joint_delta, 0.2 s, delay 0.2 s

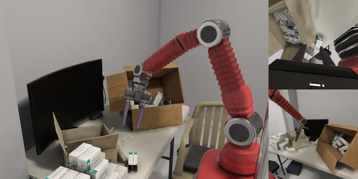R joints 13 19 109 31 61 -147, 525 12 926, 4 46 -89, -89 -39 -24, 60. Camera 47 1011 1490, 40 -86 -32, -91 -42 0

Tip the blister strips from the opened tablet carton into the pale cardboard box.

R529643385478639526500
